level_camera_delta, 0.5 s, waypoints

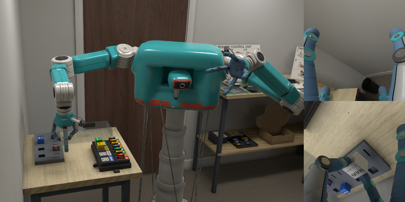R -327 601 1220, -7 98 18, -95 -1 -32, 22, tips 0 -17 123, 82 0 119, 0 19 123, -79 0 120. L 279 285 1154, -67 11 -73, -73 5 68, 126, tips 0 73 123, 73 0 123, 0 -73 123, -73 0 123. Base. Camera 705, 2 33 94, 100 -5 0

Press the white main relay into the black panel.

R613502503501501499485t500517491i496500502m500474485r504500502 L500500500 B500500500
